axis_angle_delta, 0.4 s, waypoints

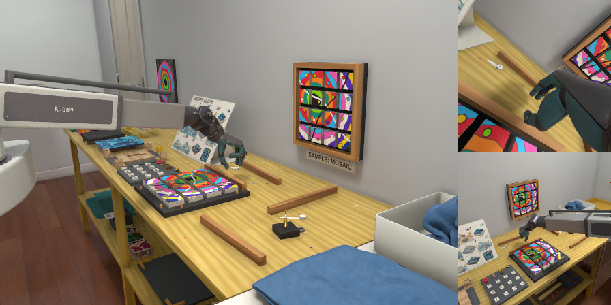R 719 445 872, 8 3 -100, 96 28 9, 33, tips 15 23 121, 23 71 123, 6 72 122, -9 31 77, -18 32 69. Base. Camera 408 -886 1289, 21 94 -26, 97 -23 -4

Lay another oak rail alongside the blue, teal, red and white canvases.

position: 4.7 -2.8 1.7; rotation: -0.21 0.80 -0.57 5.0; gripper: 3.9; thumb: 0.0 -0.3 0.0; index: 0.0 0.4 0.0; middle: 0.0 0.2 0.0; ring: 0.1 0.0 0.1; little: 0.0 0.1 0.2
base: 0.0 0.0 0.0
